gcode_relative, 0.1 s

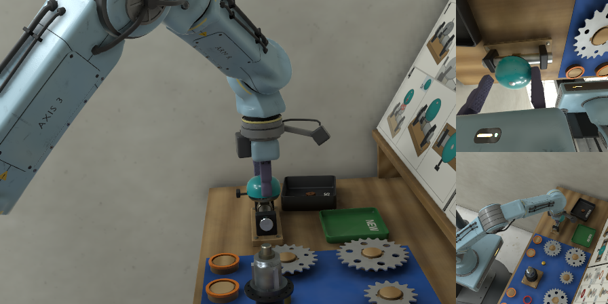R 470 351 84, -1 0 -100, 11 -99 0, 69. Camera 440 -597 440, -3 96 -29, 100 0 -8

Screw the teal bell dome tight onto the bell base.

G91 G1 X0.3 Y-0.2 Z0.0 A0.0 B0.0 C0.0 S29.4
